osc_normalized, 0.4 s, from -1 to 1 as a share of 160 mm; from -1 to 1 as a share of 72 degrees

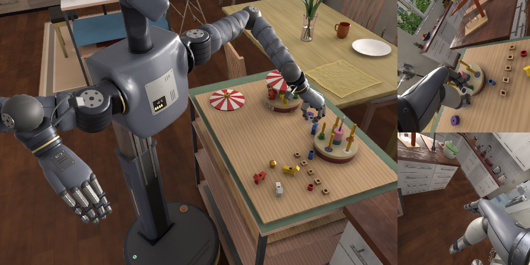R 304 -408 1329, 0 0 -100, 100 0 0, 96, tips 15 -12 123, 21 106 124, 4 106 125, -13 107 122, -28 104 102. L 447 471 1039, -3 10 -99, -96 -28 0, 14, tips 15 -33 124, 23 -62 125, 6 -61 125, -10 -42 56, -22 -42 51. Base. Camera 796 -569 1903, -51 54 -67, 76 65 -5

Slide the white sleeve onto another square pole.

[0.000, 0.000, 0.000, 0.000, 0.000, 0.000, -1.00, 0.000, 0.000, 0.000, 0.000, 0.000, 0.000, 0.000, 0.000, 0.000, 0.000, 0.000, 0.000, 0.000, 0.000, 0.000, 0.555, 0.119, 0.088, 0.000, 0.002, 0.090, 1.00, -0.010, -0.012, -0.006, 0.004, 0.008, -0.004, 0.001, 0.007, -0.002, -0.006, -0.007, -0.004, 0.000, 0.000, 0.000, 0.000, 0.000, 0.000]
